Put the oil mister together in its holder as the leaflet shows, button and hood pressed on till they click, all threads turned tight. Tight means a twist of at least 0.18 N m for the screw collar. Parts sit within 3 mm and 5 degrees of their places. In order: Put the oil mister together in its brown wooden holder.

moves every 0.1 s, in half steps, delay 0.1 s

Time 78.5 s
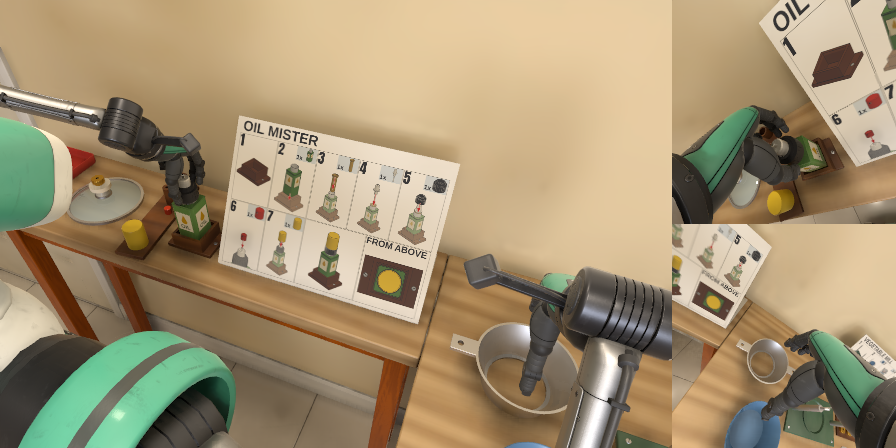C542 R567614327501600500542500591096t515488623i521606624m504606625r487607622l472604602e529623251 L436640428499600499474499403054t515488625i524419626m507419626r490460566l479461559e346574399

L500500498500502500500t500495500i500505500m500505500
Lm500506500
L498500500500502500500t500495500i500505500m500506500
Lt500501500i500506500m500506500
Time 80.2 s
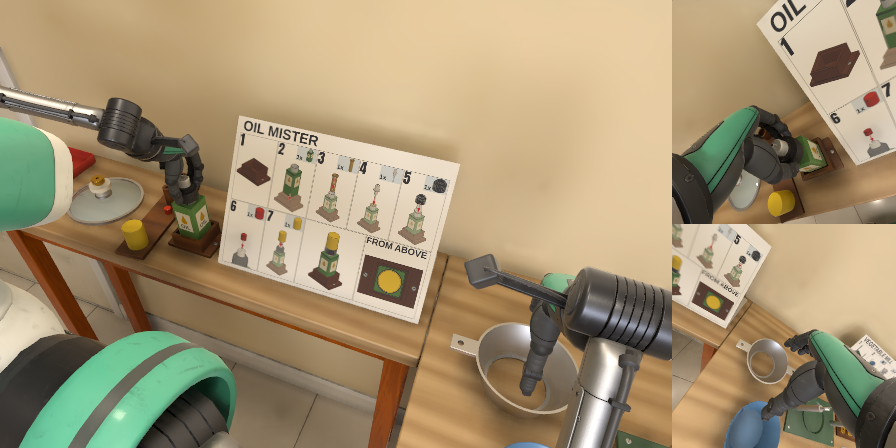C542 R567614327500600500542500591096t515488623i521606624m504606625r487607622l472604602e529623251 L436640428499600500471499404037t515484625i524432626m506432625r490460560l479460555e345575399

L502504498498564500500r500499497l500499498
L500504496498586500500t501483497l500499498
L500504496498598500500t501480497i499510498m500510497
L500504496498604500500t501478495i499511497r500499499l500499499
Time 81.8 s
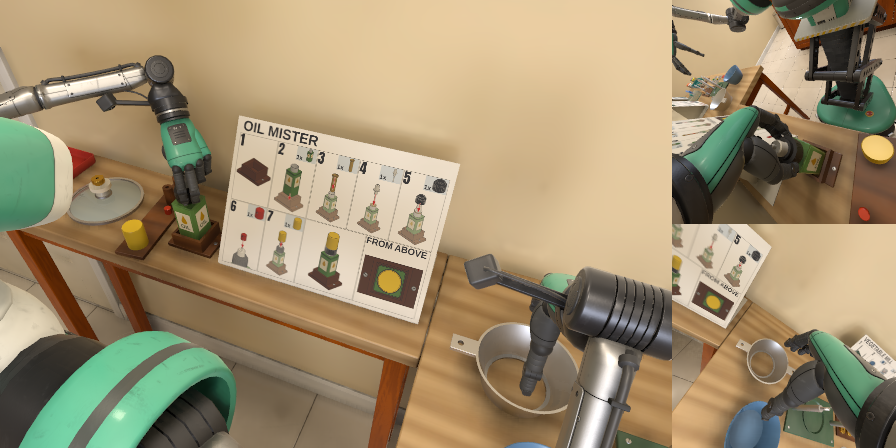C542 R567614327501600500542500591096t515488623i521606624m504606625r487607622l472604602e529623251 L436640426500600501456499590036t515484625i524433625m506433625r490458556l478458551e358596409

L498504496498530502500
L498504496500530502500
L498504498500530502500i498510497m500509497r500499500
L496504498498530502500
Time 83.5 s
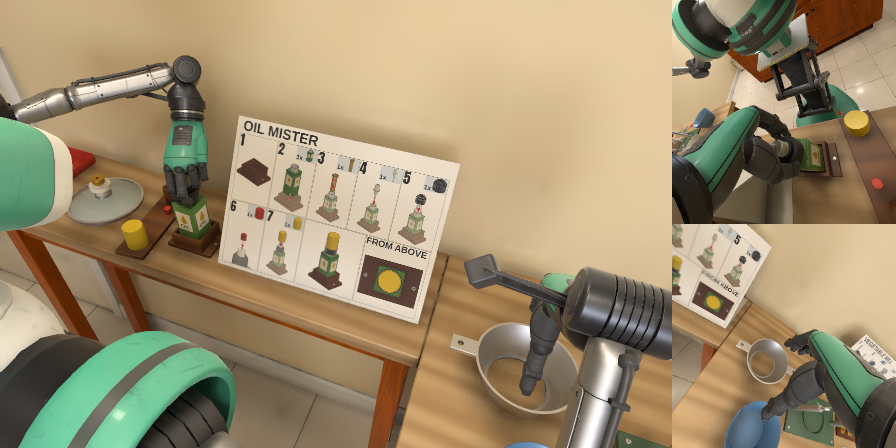C542 R567614327500600500542500591096t515488623i521606624m504606625r487607622l472604602e529623251 L436640426500600501498499600037t518485624i523433625m506433625r490457556l478458551e369597410

Lt500501500i500499500m499499500
Lt500501500i500498500m500498500
L500500500t499501500i500498500m500498500
Lt499502500i500497500m500497500
Lt499503500i500497500m500497500
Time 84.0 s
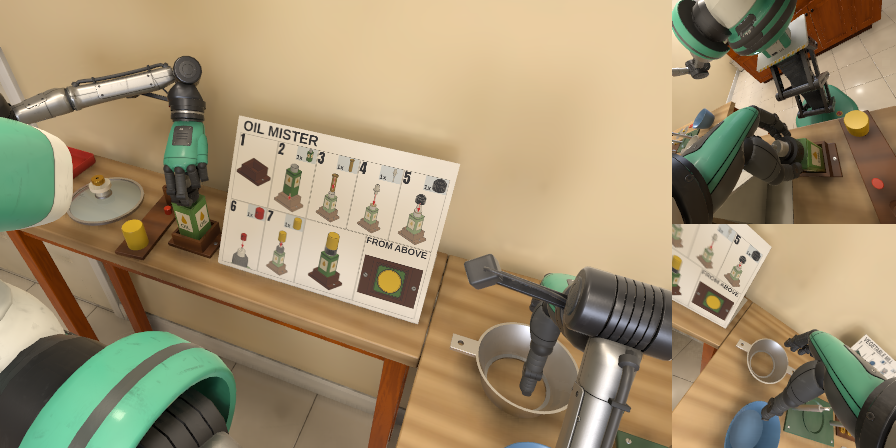C542 R567614327500600500542500591096t515488623i521606624m504606625r487607622l472604602e529623251 L436640426500600501499499600042t519488624i523430625m506431626r490457556l478458551e369597410

hold
Lt499499500i500496500m500495500r500501502l500501501
Lt498496500i500496500m500495500r500502506l501502505
L500498500t497494500r500501504l500501504
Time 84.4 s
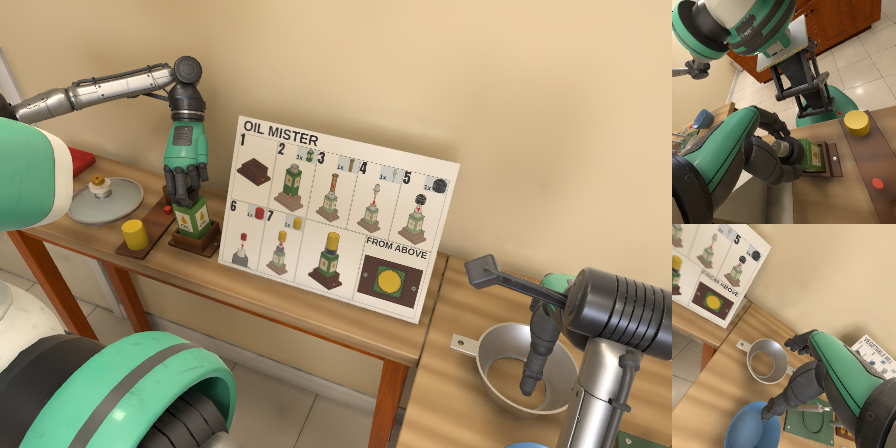C542 R567614327500600500542500591096t515488623i521606624m504606625r487607622l472604602e529623251 L436640426500600501499499600048t518489624i523426625m506426626r490458557l478459551e370597410

Lt498495500l500501502
L500492500t499495500r500500502l500500502
L500478500t499496500
L496460502500496500500r500500502
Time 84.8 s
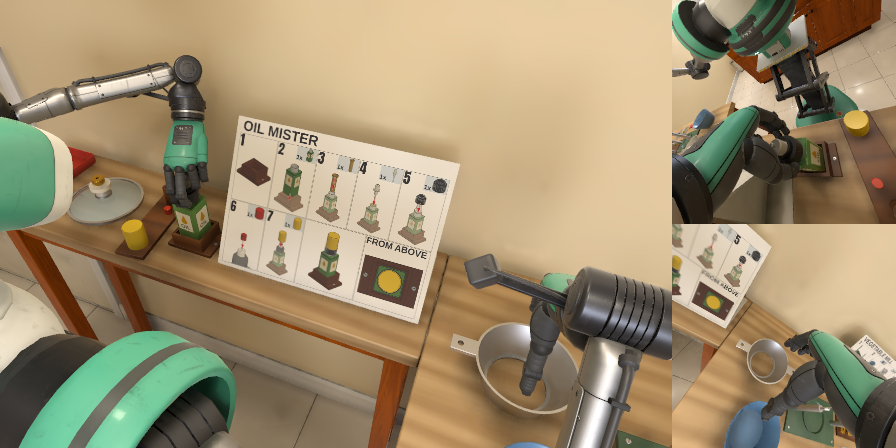C542 R567614327500600500542500591096t515488623i521606624m504606625r487607622l472604602e529623251 L436639426500600501499499600045t516484625i523424625m506424626r490459562l478460556e370596410

L489438507500486498500r500500502l501500502
L478430520500476498500r500501503e480468496
L462440538500470498500t500501500
L451462549500466498500l500500501
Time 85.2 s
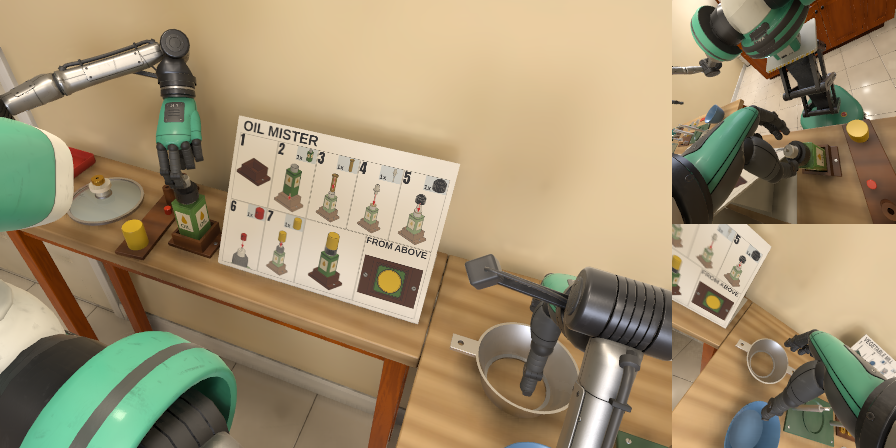C542 R567614327500600500542500591096t515488623i521606624m504606625r487607622l472604602e529623251 L433626430501600501486499599043t515482625i523424625m506424626r490459565l479460558e365591409

L446486555500464498500r500500501
L448504555502464498500m501500500l500501501
L453524548502464500500
L460540538500464498500e458514496
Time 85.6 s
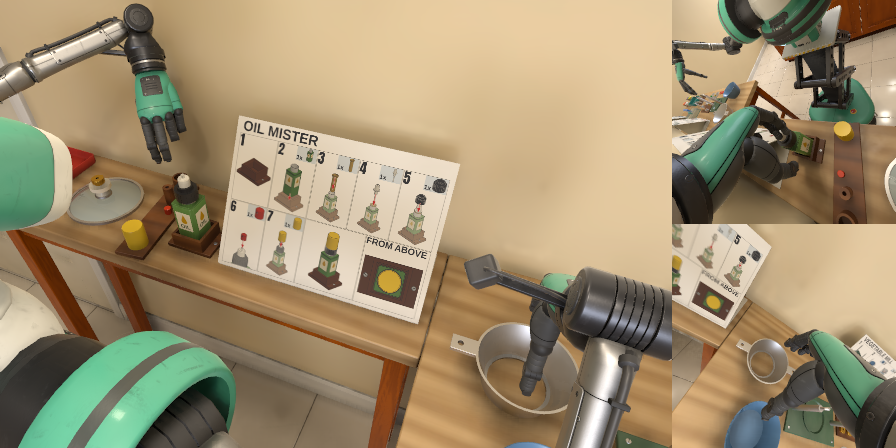C542 R567614327500600500542500591096t515488623i521606624m504606625r487607622l472604602e529623251 L422624441502600502460499592044t515483625i523424625m506424626r490460566l478461559e357593408

L469556529500466498500e455518491
L478566520502466498500e455524491
L487574511502464498500e453528489
L493578505502464498500e455528487
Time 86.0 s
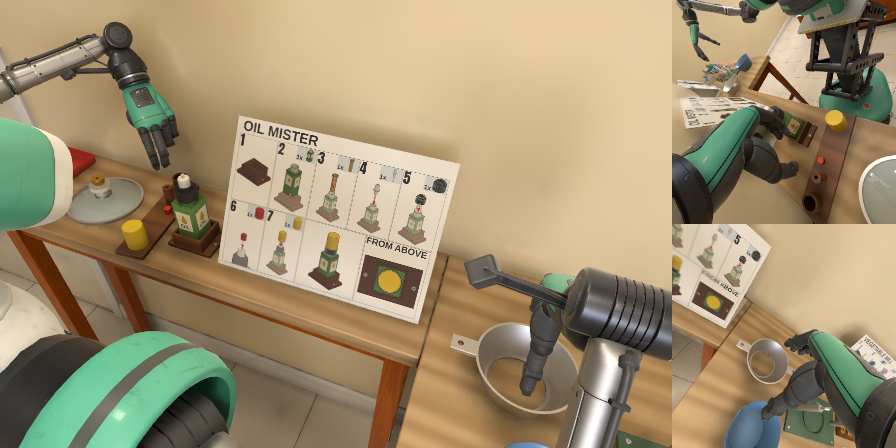C542 R567614327500600500542500591096t515488623i521606624m504606625r487607622l472604602e529623251 L416635447502600502440499580044t515483625i523424625m507424626r490460566l478461559e350596407

L498582502502468498500e463530488
L500578500500472496500e469528489
L498568500500478498500
L498556500502484498500
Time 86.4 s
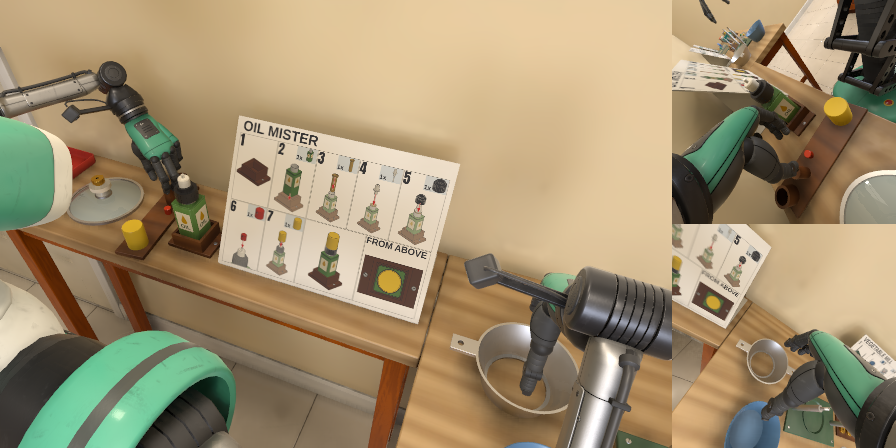C542 R567614327500600500542500591096t515488623i521606624m504606625r487607622l472604602e529623251 L415655448503600503421500561044t515483625i523424625m507424626r490460566l478461559e340603404

L500540500502492498500
L500524500500496498500
L500510500
L500502500500500500500
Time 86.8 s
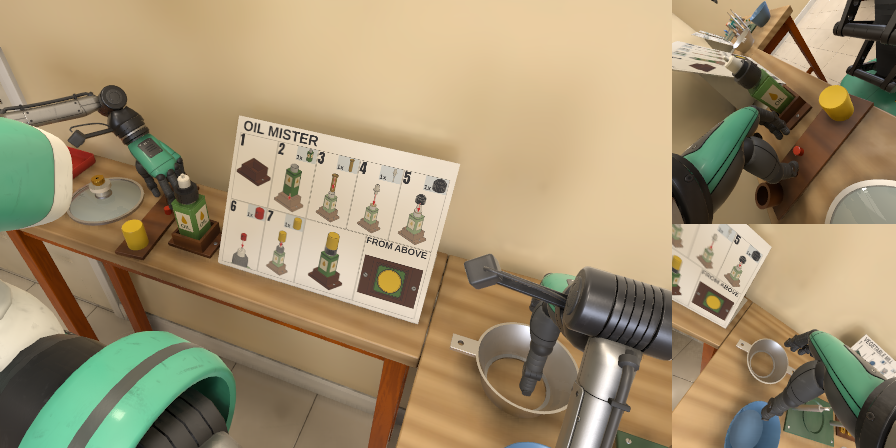C542 R567614327500600500542500591096t515488623i521606624m504606625r487607622l472604602e529623251 L415662448503600504417500556044t515483625i523424625m507424626r490460566l478461559e339606403

hold
hold
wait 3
L498514498t500495500i500504500m500505500
L498530498i500505500m500506500
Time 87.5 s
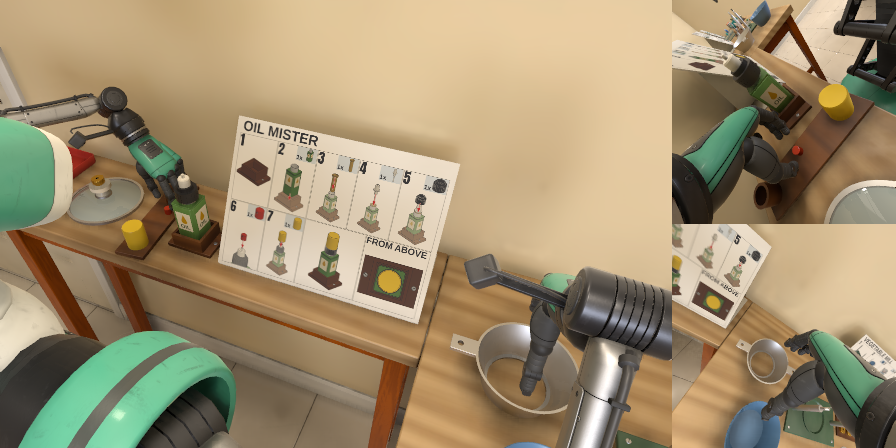C542 R567614327500600500542500591096t515488623i521606624m504606625r487607622l472604602e529623251 L415663448503600504417500556044t515483625i523424625m507424626r490460566l478461559e339606403

L498532500t500495500i500505500m500506500
L500524500t500495500i500505500m500506500
L500514500t500496500i500505500m500506500
Lt500495500i500505500m500506500
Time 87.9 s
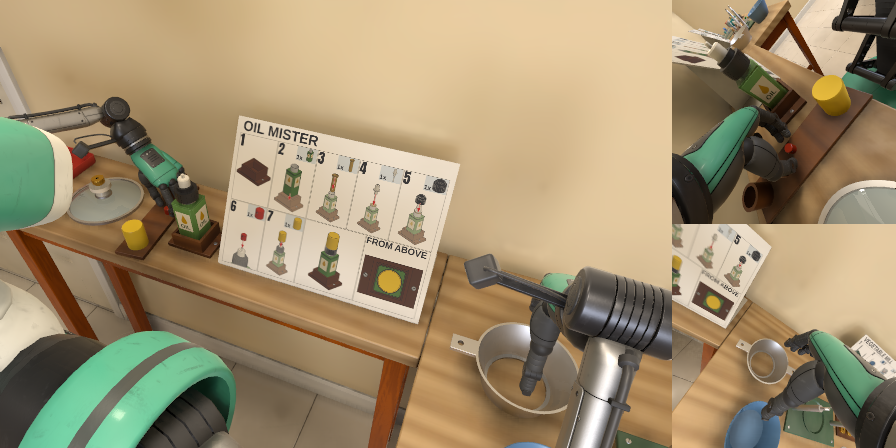C542 R567614327500600500542500591096t515488623i521606624m504606625r487607622l472604602e529623251 L415669448503600504417500556029t515476625i523431625m507432626r490460566l478461559e339608403

Lt500495500i500505500m500506500
Lt500495500i500505500m500506500
Lt500495500i500505500m500506500
Lt500495500i500505500m500506500
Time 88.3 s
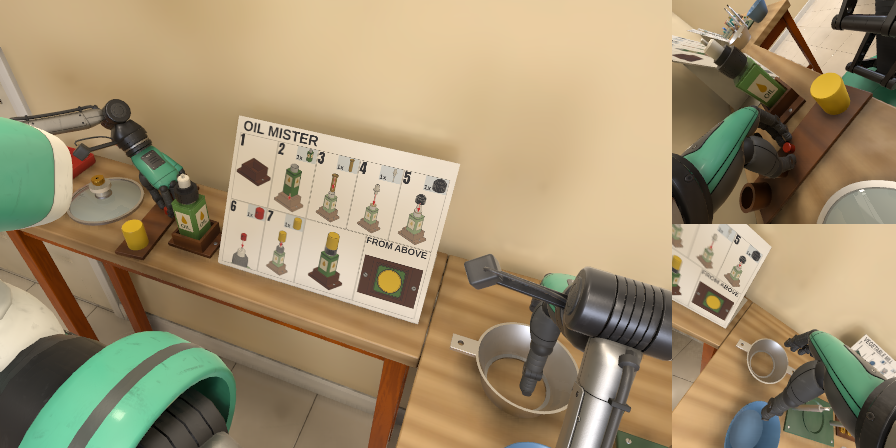C542 R567614327501600500542500591096t515488623i521606624m504606625r487607622l472604602e529623251 L415669448503600504417500556018t515471625i523436625m507439626r490460566l478461559e339608403

Lt500495500i500505500m500506500
Lt500494500i500505500m500506500
Lt500497499i500501500m499502499
Lt500493498i500502499m499503498r500500499
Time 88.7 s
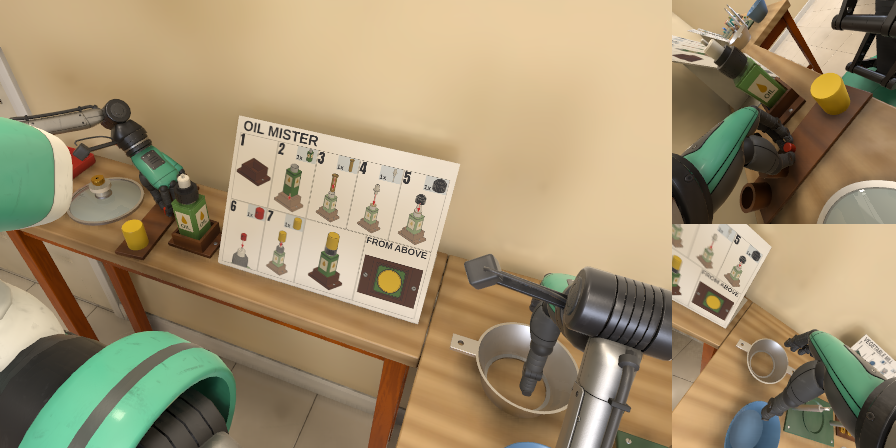C542 R567614327500600500542500591096t515488623i521606624m504606625r487607622l472604602e529623251 L415669448503600504417500556009t515468625i524441626m507445627r490460566l478461559e339608403

Lt501488496i499504498m499505497r500500497l501499498
Lt501487496i499506498m500506497
Li499507497r500500497l501499497
Li499508497r500500497
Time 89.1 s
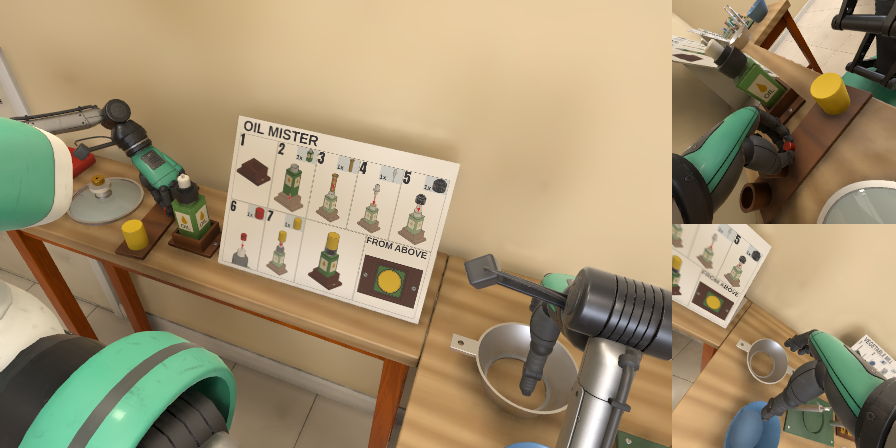C542 R567614327500600500542500591096t515488623i521606624m504606625r487607622l472604602e529623251 L415669448503600504417500556006t515465624i524441626m506447625r490459563l479460557e339608403

L500496498l500500498
L500482498r500500497l500500498
L500462500
L500436500500500502500r500499497l500499498e498472500
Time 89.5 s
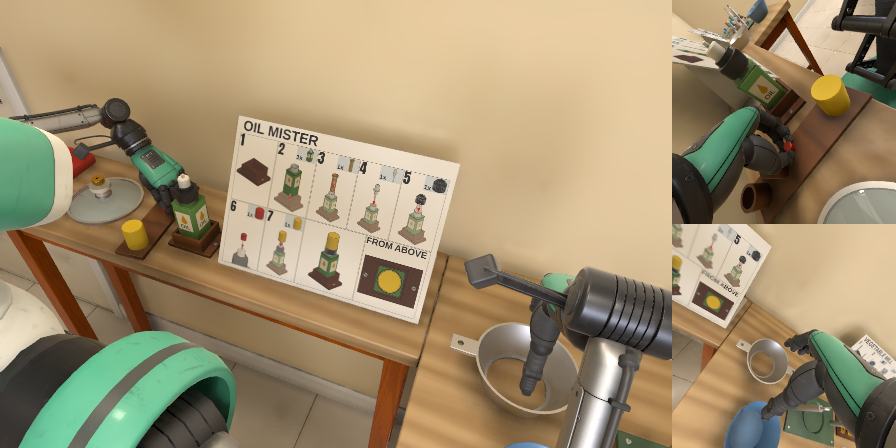C542 R567614327500600500542500591096t515488623i521606624m504606625r487607622l472604602e529623251 L415667447503600504417500557006t515465624i525441625m506447625r490460560l479460554e339607403

L502414498e498464500
L504398496i498508498m500503499r500499498l500499498e500466500
L509394493498500502500e506466501
L513390489t501488496r500499498l500499498e510462501
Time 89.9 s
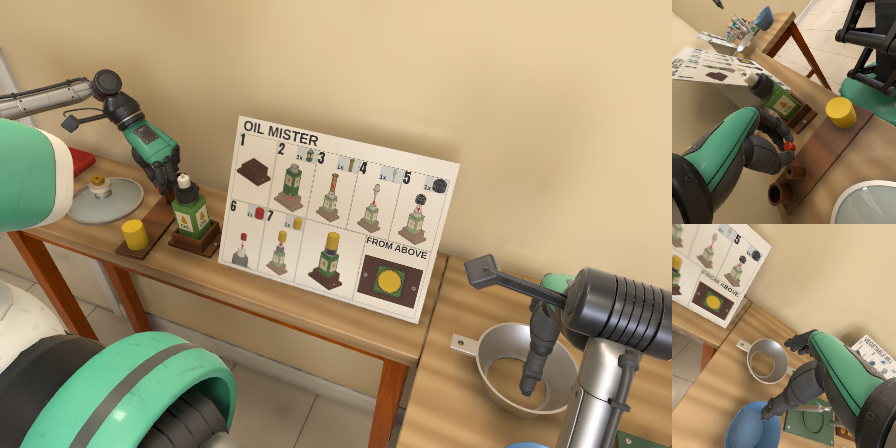C542 R567614327500600500542500591096t515488623i521606624m504606625r487607622l472604602e529623251 L416647447502600504417500556006t515465624i524441626m507447625r490459557l478459552e339599403

L518392484496500502500e516466504
L527400473e518464504
L540414464498500502500
L555444449498502502500
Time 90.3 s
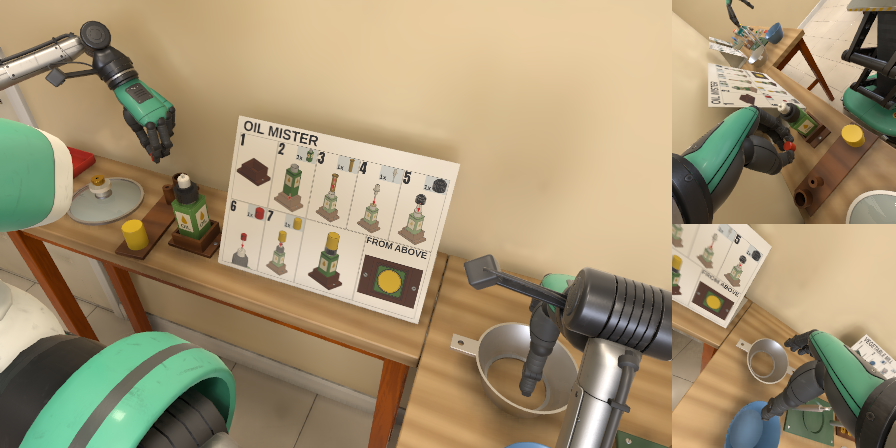C542 R567614327500600500542500591096t515488623i521606624m504606625r487607622l472604602e529623251 L420625442501600502417500556006t515465624i524441626m507447625r490458556l478458551e343592404

L564480440
L558504445i498509496r499499500
L547516456498498500500
L529522473
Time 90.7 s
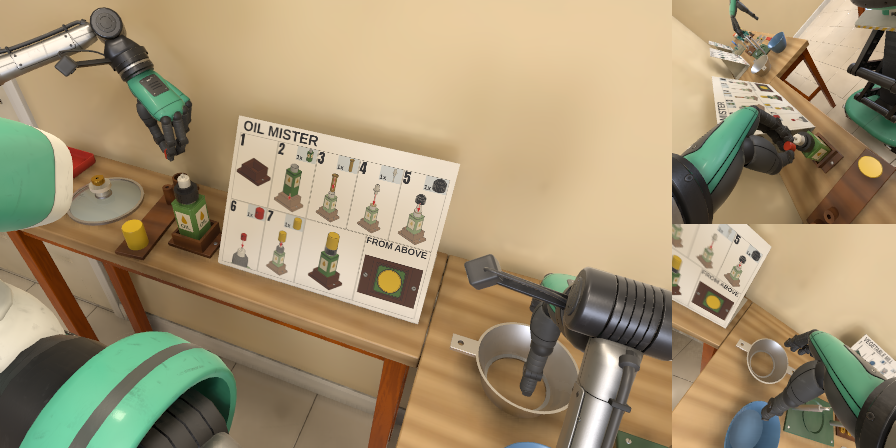C542 R567614327500600500542500591096t515488623i521606624m504606625r487607622l472604602e529623251 L433621430500600501418499557006t515465624i524441625m507447625r490457556l478458551e346591405

L514522485e498504500
L503514494e500496500
L500504498e500498500
hold
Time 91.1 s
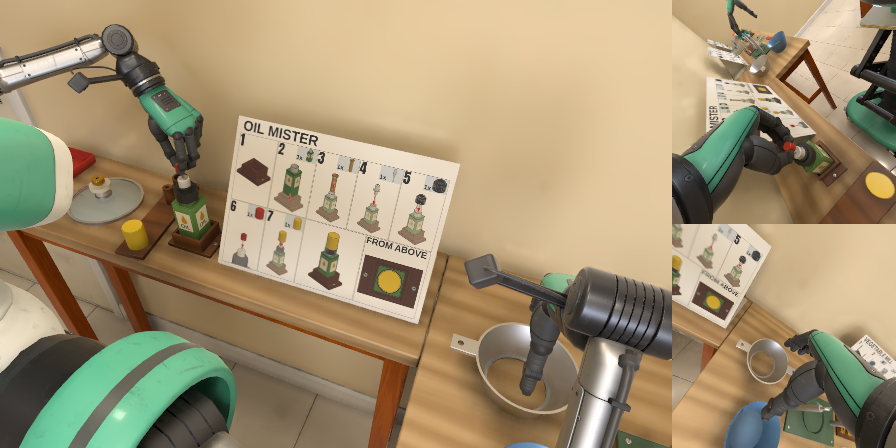C542 R567613327500600500542500591096t515488623i521606624m504606625r487607622l472604602e529623251 L436625427500600501417500556006t515465624i524442625m507447625r490457556l478458551e346591405

hold
Lt503488496
hold
hold
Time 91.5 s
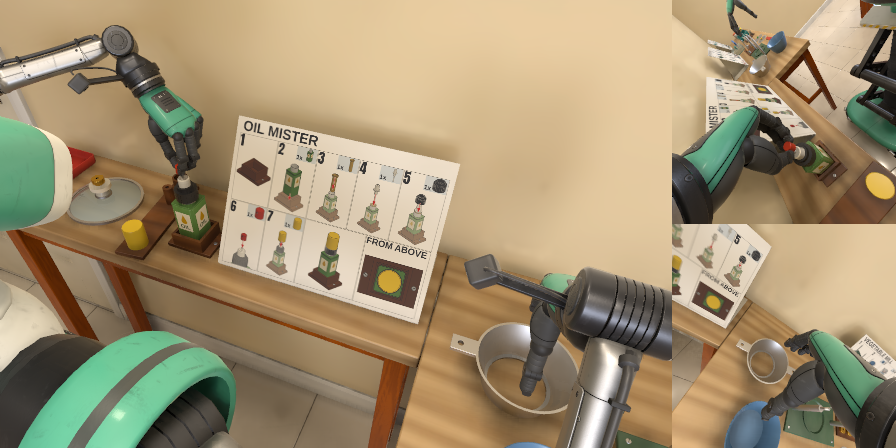C542 R567614327500600500542500591096t515488623i521606624m504606625r487607622l472604602e529623251 L436625427500600501417500556006t515465624i525441625m507447625r490457556l478458551e346591405

L500502502502502496500
L500504504503502494500t501490497i497508497m499502499
L499506506503500494500t501492498i498507498
L500506504503500494500m500502499
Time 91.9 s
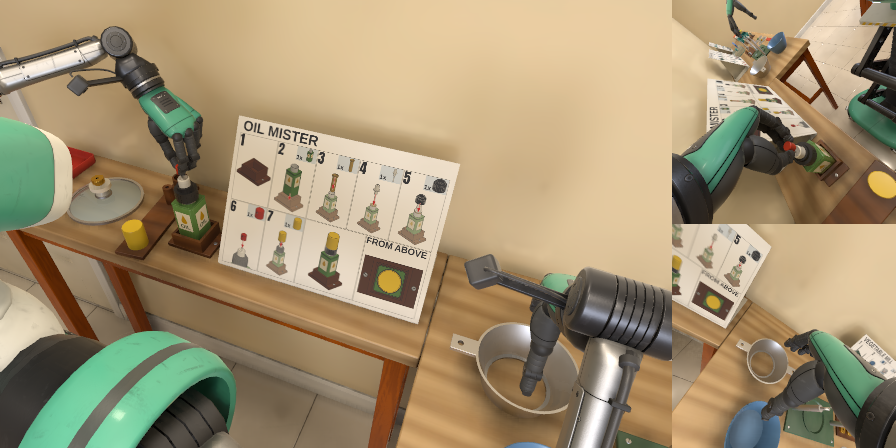C542 R567614327500600500542500591096t515488623i521606624m504606625r487607622l472604602e529623251 L436626428503600502418502557006t516465624i524441625m506447625r490457556l478458551e345592405

L500510502
L500512500
L500512500
L500510500
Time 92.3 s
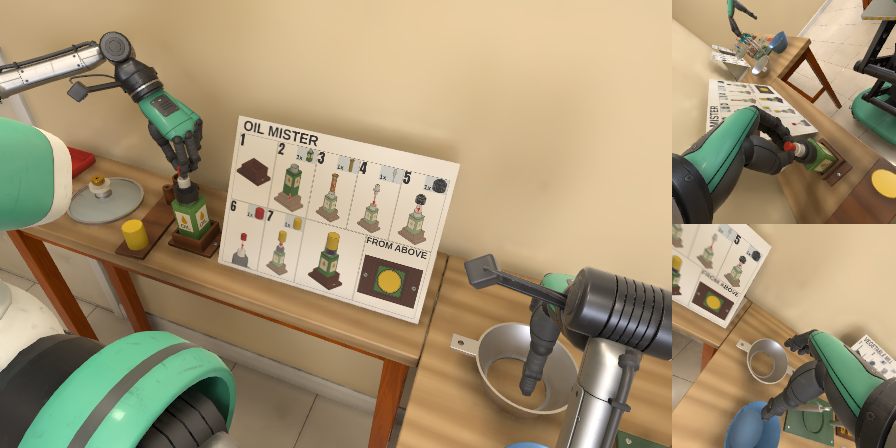C542 R567614327500600500542500591096t515488623i521606624m504606625r487607622l472604602e529623251 L436628429505600503418503557007t516466624i524441625m506447625r490457556l478458551e344594405

L500506500
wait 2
L500502500t501495499i499504499m500501500
Lt500499500i500500501m500501500
Lt500501500i500499500m500499500
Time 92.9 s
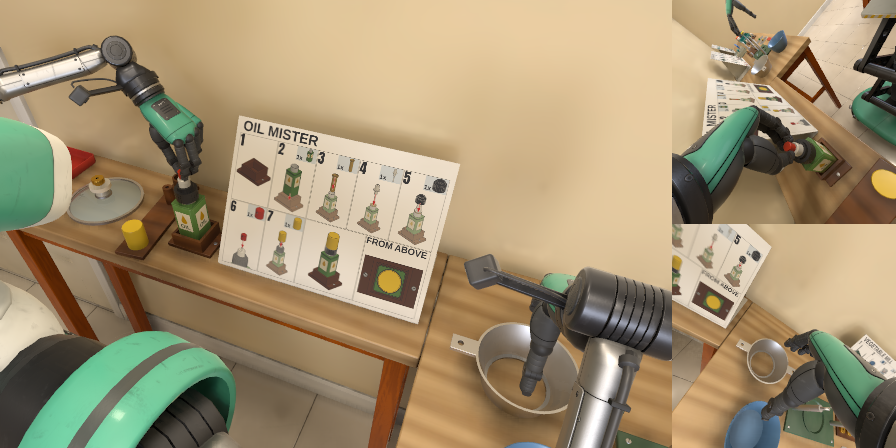C542 R567614327501600500542500591096t515488623i521606624m504606625r487607622l472604602e529623251 L436629429505600503418503557008t515467625i524440626m507447625r490457556l478458551e344594405

Lt500502500i500498500m500498500
Lt500502500i500498499m500497500
Lt500503500i500497500m500496500
Lt500505500i500495500m500490500r500501504l500502503
Lt500503500m500491500l500501503
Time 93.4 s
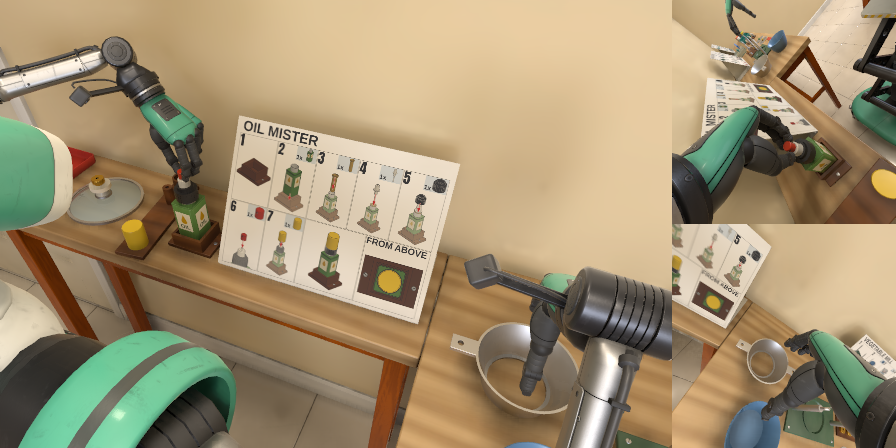C542 R567614327500600500542500591096t515488623i521606624m504606625r487607622l472604602e529623251 L436629429505600503418503557014t515470625i524438626m506443625r490457556l478458551e344594405

Lr500502507l500501503
Ll501502504
Lr500499503
Lr500500502l501501503
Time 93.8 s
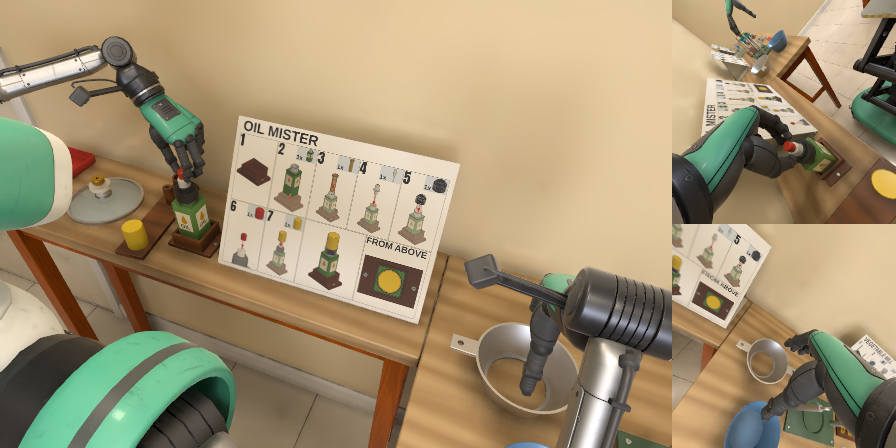C542 R567614327500600500542500591096t515488623i521606624m504606625r487607622l472604602e529623251 L436629429505600503418503557022t515472625i524434626m507435625r490459563l478460555e344594405

Lr500500502
L500498500l501500502
L500492500r500501501
L500482500
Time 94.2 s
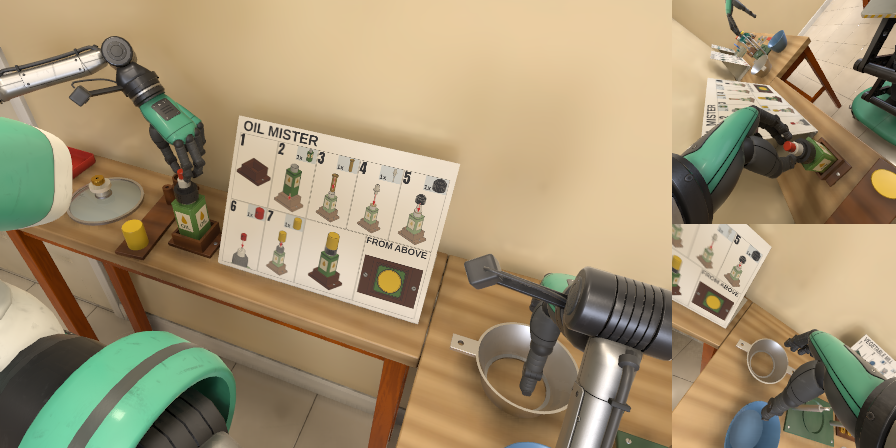C542 R567614327500600500542500591096t515488623i521606624m504606625r487607622l472604602e529623251 L436629429505600503418503557022t515472625i524434626m507435625r490459566l479461559e344594405

L500476498l500500501
L505476494
L511482491
L518490486
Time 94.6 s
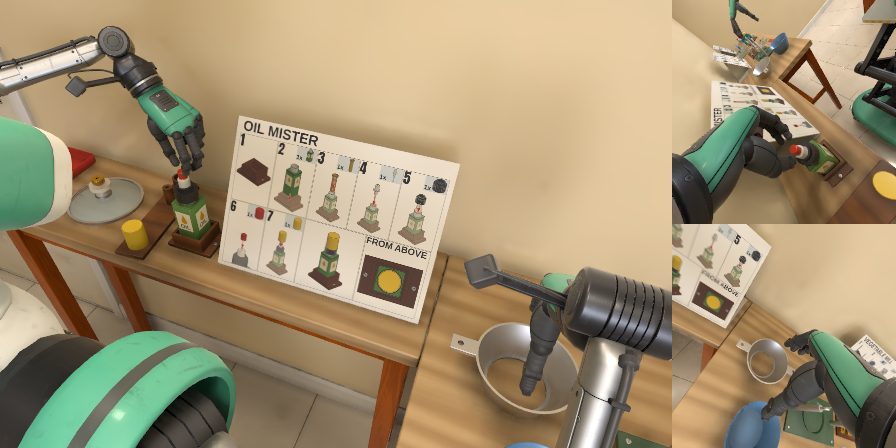C542 R567614327501600500542500591096t515488623i521606624m504606625r487607622l472604602e529623251 L437624428505600503418503557022t515472625i524434626m507435625r490460566l479461559e345592405

L518500484
L513506487
L509508493
L504510498
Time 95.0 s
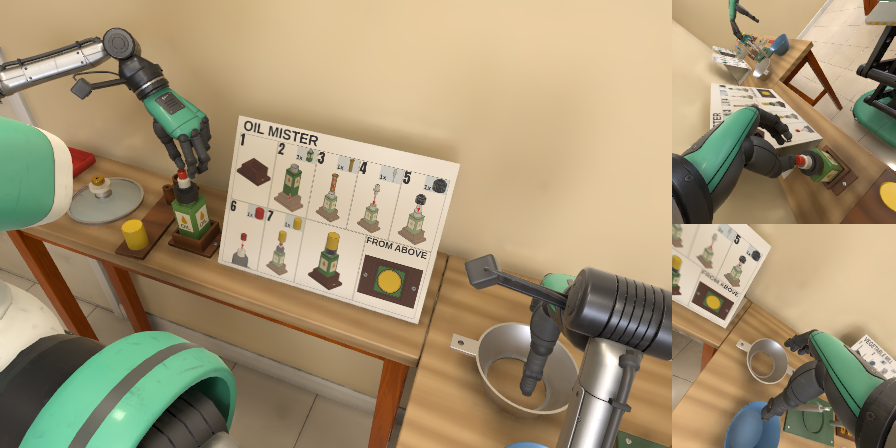C542 R567614327500600500542500591096t515488623i521606624m504606625r487607622l472604602e529623251 L440625425505600503418503557022t515472625i524434626m507435625r490460566l479461560e347593406

L500510500e500498500
L500514500e494500497
L500518500e496506500
L500520502t500499500e496506500
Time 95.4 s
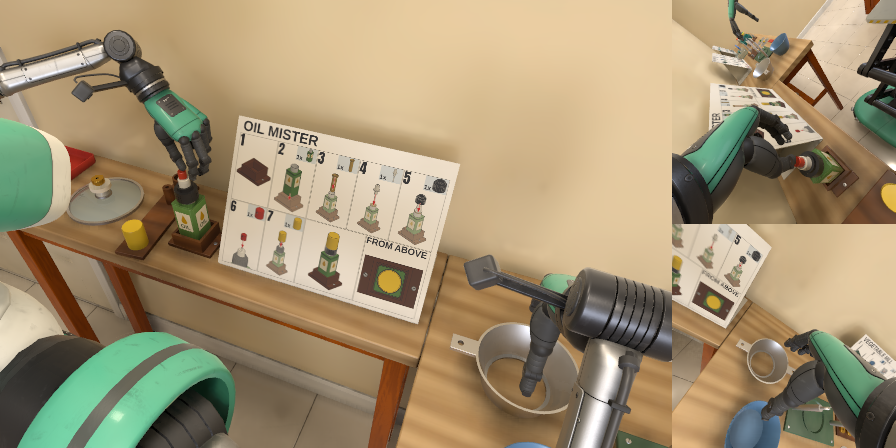C542 R567614327501600500542500591096t515488623i521606624m504606625r487607622l472604602e529623251 L440625425505600504418502557022t514472624i524434626m507435625r490460566l479461560e347592405

L500522502
hold
Lt501500500
hold
L502522502t502500500
L502514502t502506501i500495500m500494500
L502498502t502514501i500489500m500488500
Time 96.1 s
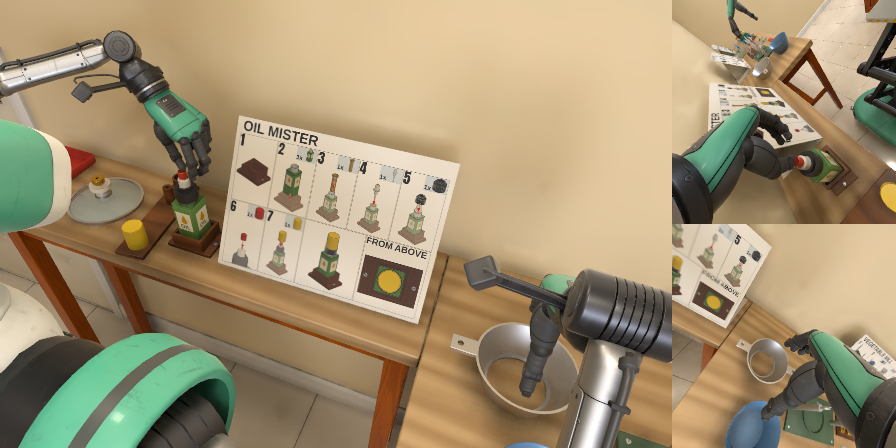C542 R567614327501600500542500591096t515488623i521606624m504606625r487607622l472604602e529623251 L440625425505600504418502557022t514472624i524434626m507435625r490460566l479461560e347592405

L496486502t502521500i500485500m500484500
L486478501498496498500t501527499i499483500m500483500
L464478496498486498500t499513500
L440488494498478500500t499503500
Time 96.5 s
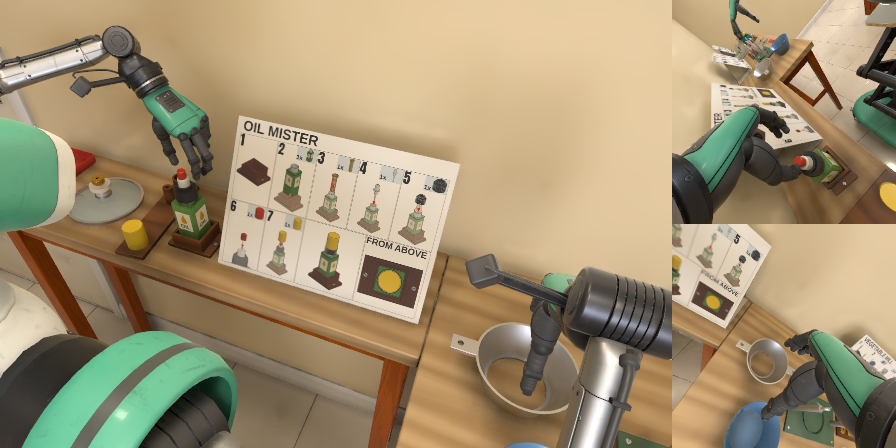C542 R567614327500600500542500591096t515488623i521606624m504606625r487607622l472604602e529623251 L438622425505600503416503555065t516496624i524415626m507415625r490460566l479461560e343591404

L424496496498472502500
L422500496498468502500e420508456
L428504497498466502500e426508452
L432512497498466502500e435514451
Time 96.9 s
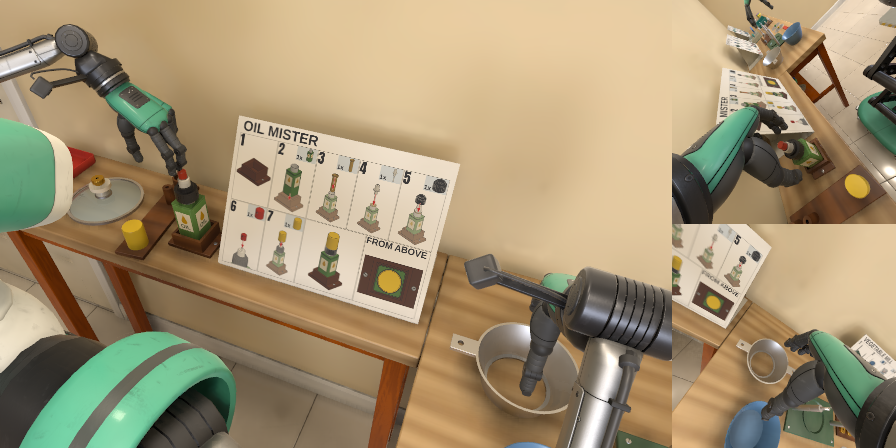C542 R567613327500600500542500591096t515488623i521606624m504606625r487607622l472604602e529623251 L422622424504600503406503535068t515495624i523412626m507412625r490460566l479461560e326593395

L438524496498466502500
L446538497498466504500
L458550498498466504500
L470560499498466502500
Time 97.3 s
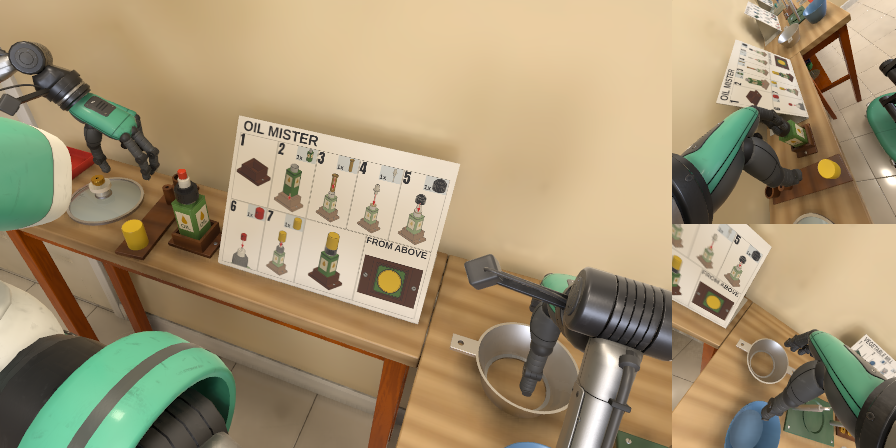C542 R567614327500600500542500591096t515488623i521606624m504606625r487607622l472604602e529623251 L410628423502600502400502509068t515495624i523412626m507412625r490460566l479461560e315598385

L480568500498466502500
L488574499498468502500
L494574499498472502500
L498564500500478502500
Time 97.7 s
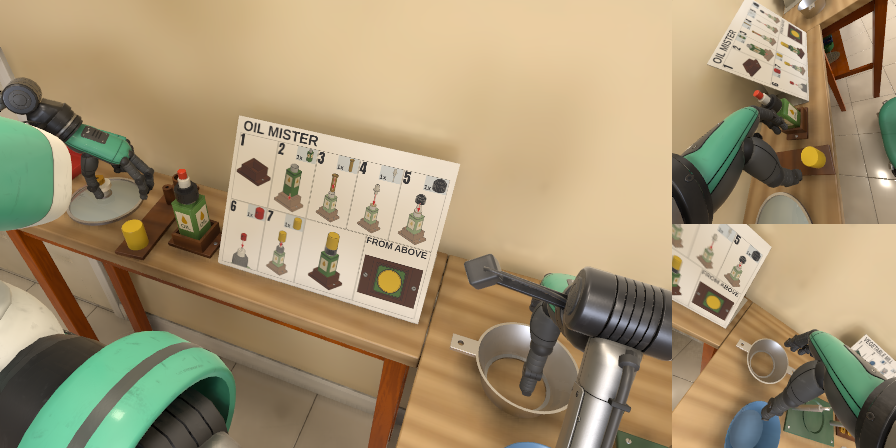C542 R567614327500600500542500591096t515488623i521606624m504606625r487607622l472604602e529623251 L406643423500600500401500485068t515495624i523412626m507412625r490460566l479461560e310602379

L500550500500486500500
L500536500500494500500
L500522500
hold
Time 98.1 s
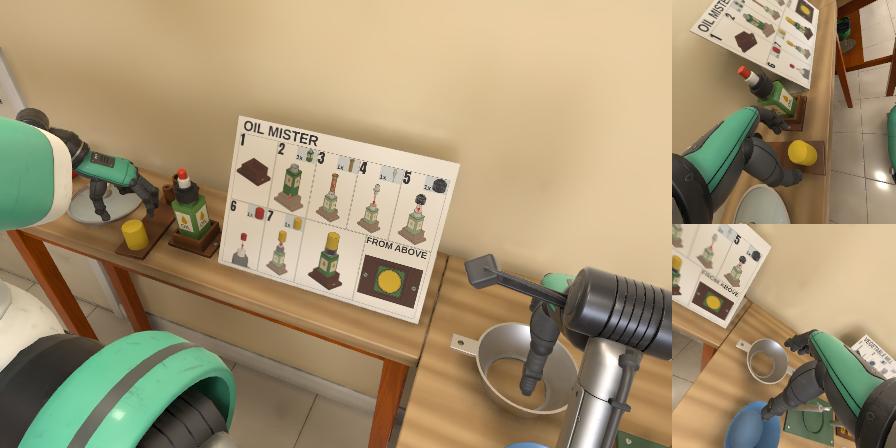C542 R567614327501600500542500591096t515488623i521606624m504606625r487607622l472604602e529623251 L406653423500600500403500476068t515495624i523412626m507412625r490460566l479461560e310603379

hold
hold
hold
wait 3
L500510498t500494500i500503500m500505500
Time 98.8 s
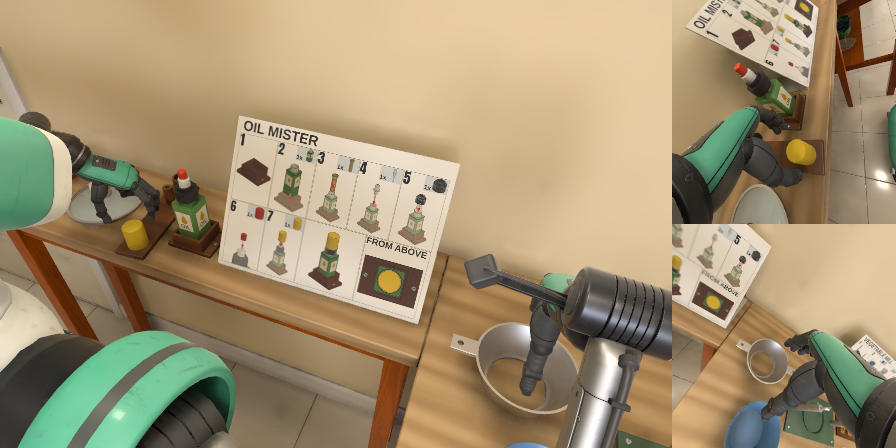C542 R567614327501600500542500591096t515488623i521606624m504606625r487607622l472604602e529623251 L406654423500600500403500476068t515495624i523412626m507412625r490460566l479461560e310603379

L500520496
L500528496t500494500i500503500m500505500
L500528500t500495500i500503500m500505500
L500524500t499496500i501503500m500505500
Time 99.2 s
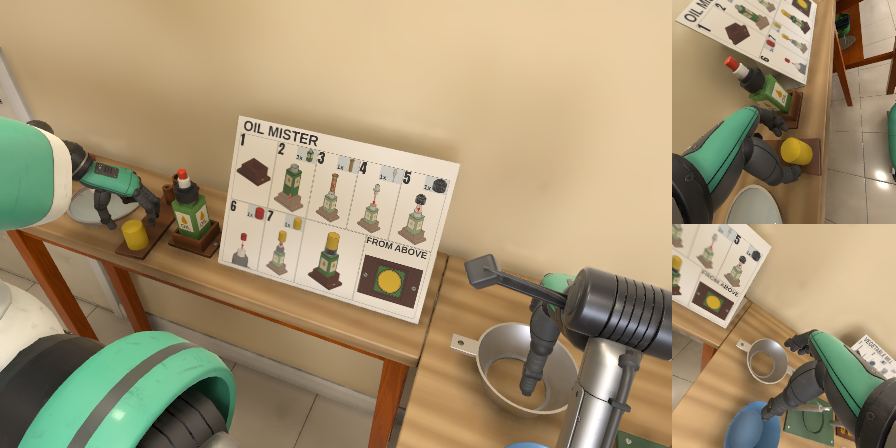C542 R567614327500600500542500591096t515488623i521606624m504606625r487607622l472604602e529623251 L406659423500600500403500476056t516488624i523416626m507418625r490460566l479461560e310604379

L500516500t499496500i501504500m500505500
L500510498t500496500i500504500m500505500
Lt500496500i500505500m500505500
Lt500496500i500505500m500505500
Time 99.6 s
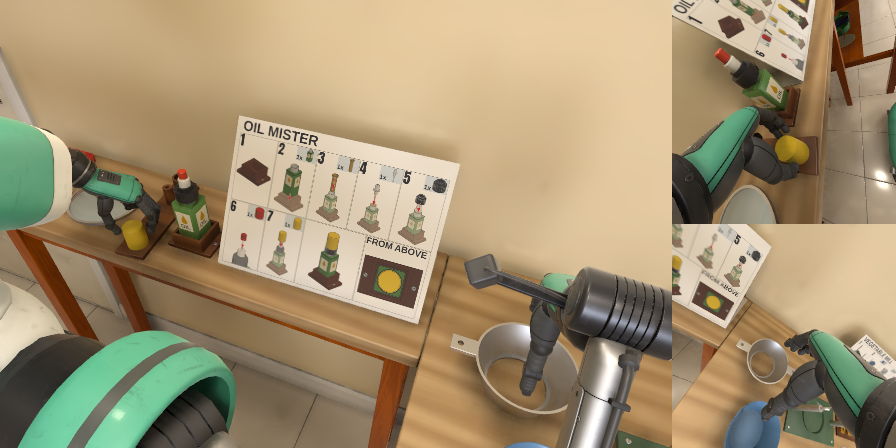C542 R567614327500600500542500591096t515488623i521606624m504606625r487607622l472604602e529623251 L406662423500600500403500476045t515483624i524421626m506425625r490460566l479461560e310604379

Lt500496500i500505500m500505500
Lt500496500i500506500m500505500
Lt500501500i500506500m500501500
Li500506500
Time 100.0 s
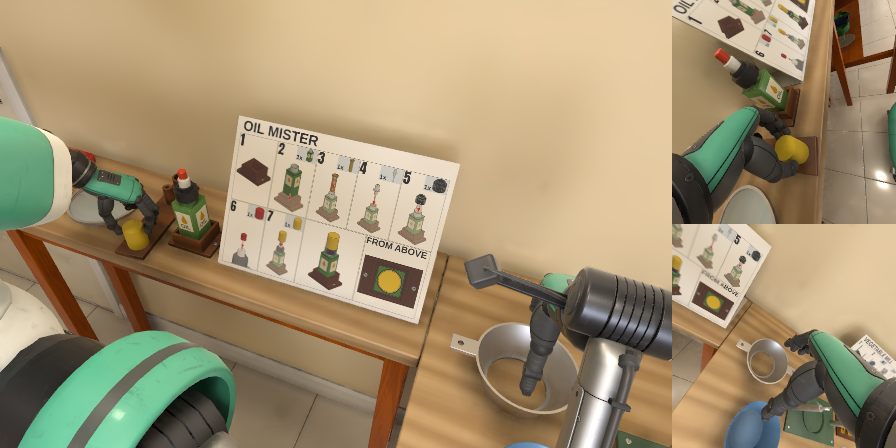C542 R567614327500600500542500591096t515488623i521606624m504606625r487607622l472604602e529623251 L406662423500600500403500476038t515482625i524428626m507428626r490460566l479461560e310604379

Li500507500
Lt500493499i499504499m500504499
Lt502479496i499508497m499509497r500499498l500499498
Lt503469492i498512496m499513495r500500497l501500497
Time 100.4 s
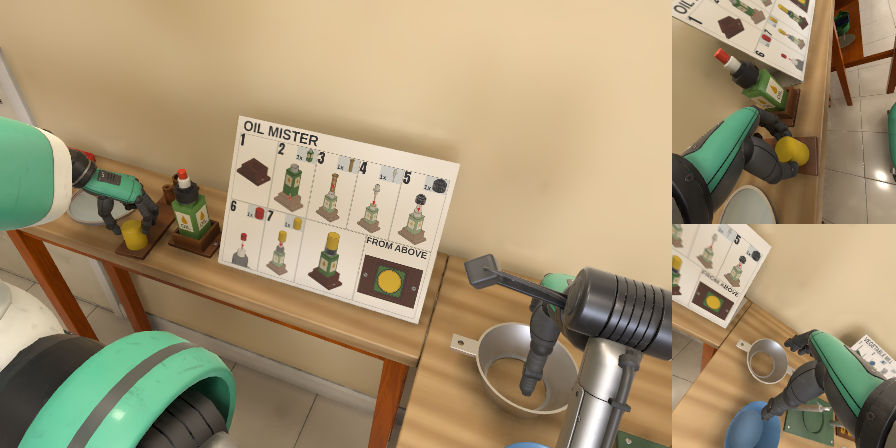C542 R567614327500600500542500591096t515488623i521606624m504606625r487607622l472604602e529623251 L406662423500600500403500476036t515482624i524431626m506430625r490460565l479461559e310604379

Lt503468491i498515496m499514495r500500497l501500497
Li498516496m500515495r500500497l501499497
Lt502476494i498513497m500512496r500500497l501499498
Lr500500497l500500498
